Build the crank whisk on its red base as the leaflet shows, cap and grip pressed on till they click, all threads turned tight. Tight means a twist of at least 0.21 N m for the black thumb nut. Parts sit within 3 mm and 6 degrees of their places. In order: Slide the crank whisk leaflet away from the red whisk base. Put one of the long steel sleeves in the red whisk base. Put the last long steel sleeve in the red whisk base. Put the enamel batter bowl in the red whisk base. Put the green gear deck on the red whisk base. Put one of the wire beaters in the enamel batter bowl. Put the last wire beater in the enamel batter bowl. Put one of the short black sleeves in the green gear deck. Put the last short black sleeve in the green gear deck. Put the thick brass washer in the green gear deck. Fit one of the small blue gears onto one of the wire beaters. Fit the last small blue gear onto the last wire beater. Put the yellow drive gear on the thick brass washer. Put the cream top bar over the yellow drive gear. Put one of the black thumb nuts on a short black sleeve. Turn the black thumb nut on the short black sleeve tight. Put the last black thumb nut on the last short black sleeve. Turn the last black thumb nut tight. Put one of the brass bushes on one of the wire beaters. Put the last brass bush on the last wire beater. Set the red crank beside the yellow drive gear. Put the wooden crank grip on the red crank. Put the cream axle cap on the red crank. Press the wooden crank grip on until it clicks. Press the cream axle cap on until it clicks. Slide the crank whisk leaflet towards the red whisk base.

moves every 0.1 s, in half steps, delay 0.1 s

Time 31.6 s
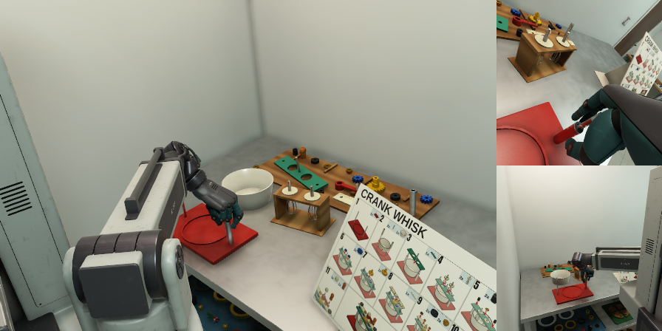C528 R463687528501600501596499471030t515524621i524569623m506569622r492529571l482531563e435635506

Rr500501503l500502504
R503490500r500501503l500502504
R501476498r499501503
R503466497
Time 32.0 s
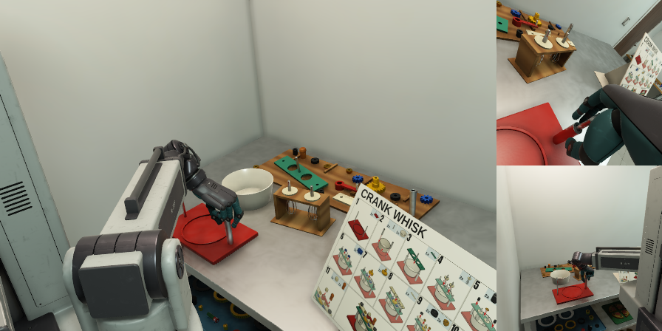C528 R463686528501600501596499471029t515526622i524570623m506570623r492531576l482532568e435634506

R504464498l500500502
R503474500
R503488500
hold
